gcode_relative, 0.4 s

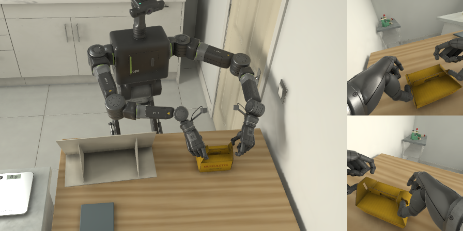R 602 172 102, 14 48 -86, 98 -17 7, 30, tips 16 16 107, 16 78 107, 6 44 74, -9 40 66, -21 39 60. L 622 300 107, -2 -50 -87, -98 16 -7, 29, tips 16 -16 107, 16 -78 108, 6 -43 74, -10 -40 66, -21 -39 59. Base. Camera 1678 -385 1466, -68 24 -69, 29 95 5

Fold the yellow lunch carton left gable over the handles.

T1 G91 G1 X0.1 Y1.0 Z-0.2 A0.0 B0.0 C0.0 S30.6
T2 G91 G1 X-2.3 Y-16.6 Z-0.3 A0.0 B0.0 C0.0 S29.9
